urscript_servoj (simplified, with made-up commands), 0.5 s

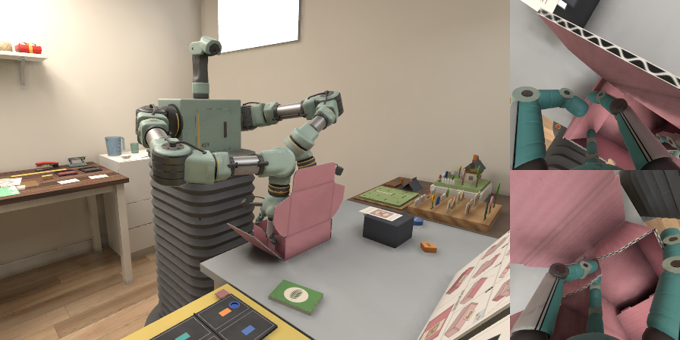R joints 78 23 -87 92 -130 107 107, 488 -71 837, -9 3 -100, -30 95 6, 60, tips 0 -4 143, 87 50 137, -9 6 145. L joints 102 21 -116 108 -131 91 33, 517 121 887, 29 19 -94, 84 -51 16, 58, tips 0 -4 145, 17 -9 108, -73 -51 143. Torso joints 336. Base. Camera 1034 -678 1236, -70 67 -22, 69 72 1
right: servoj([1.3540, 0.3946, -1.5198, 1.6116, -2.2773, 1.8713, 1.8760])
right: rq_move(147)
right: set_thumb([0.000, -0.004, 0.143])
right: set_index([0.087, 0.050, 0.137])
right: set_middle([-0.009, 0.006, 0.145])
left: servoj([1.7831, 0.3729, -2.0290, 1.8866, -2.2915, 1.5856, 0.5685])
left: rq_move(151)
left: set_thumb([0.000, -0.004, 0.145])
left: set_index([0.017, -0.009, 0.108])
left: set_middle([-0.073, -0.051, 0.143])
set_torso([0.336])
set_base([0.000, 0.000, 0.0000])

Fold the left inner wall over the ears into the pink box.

right: servoj([1.3419, 0.3913, -1.5278, 1.5986, -2.2889, 1.8587, 1.8757])
right: rq_move(174)
right: set_thumb([0.000, 0.001, 0.140])
right: set_index([0.077, 0.044, 0.144])
right: set_middle([0.001, -0.001, 0.140])
left: servoj([1.7863, 0.2654, -2.1218, 1.8934, -2.3969, 1.6439, 0.6212])
left: rq_move(176)
left: set_thumb([0.000, 0.001, 0.147])
left: set_middle([-0.070, -0.048, 0.145])
set_base([0.000, 0.000, 0.0003])
